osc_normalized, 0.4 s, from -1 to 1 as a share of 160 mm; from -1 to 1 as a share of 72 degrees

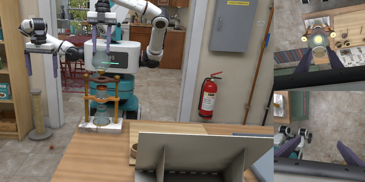R 279 -341 232, 0 0 -100, 0 -100 0, 128. L 389 -1 404, 25 2 -97, -5 100 0, 49. Base. Camera 1418 216 608, -93 -4 -36, -6 100 5

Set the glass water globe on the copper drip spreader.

[0.000, 0.000, 0.000, 0.000, 0.000, 0.000, -1.00, 0.006, 0.001, -0.130, 0.000, 0.000, 0.000, 0.35, 0.000, 0.000, 0.000]
